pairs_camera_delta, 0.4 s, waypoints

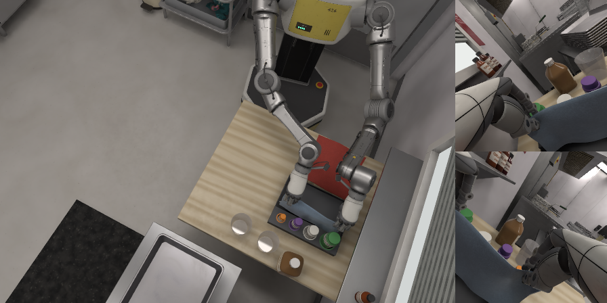R 269 204 1460, -13 58 81, -37 73 -58, 1, tips 16 38 135, 25 54 136, 7 56 135, -11 51 132. L 450 294 1432, -9 58 81, 31 -75 58, 1, tips 17 -41 135, 26 -58 136, 6 -58 136, -11 -51 131. Base. Camera 1578, 4 -36 -93

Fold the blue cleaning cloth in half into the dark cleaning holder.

R: position x=+12 y=+10 z=+42 rotation rx=-2.1 ry=-0.4 rz=+0.2 grip=-1 thumb thumb_x=+2 thumb_y=+21 thumb_z=-7 index index_x=-3 index_y=-12 index_z=-5 middle middle_x=-1 middle_y=-5 middle_z=-3 ring ring_x=+0 ring_y=+0 ring_z=+0 | L: position x=+13 y=+10 z=+43 rotation rx=-2.0 ry=-0.6 rz=+0.2 grip=-1 thumb thumb_x=+2 thumb_y=-20 thumb_z=-8 index index_x=-3 index_y=+11 index_z=-4 middle middle_x=+0 middle_y=+8 middle_z=-4 ring ring_x=+0 ring_y=+0 ring_z=+0
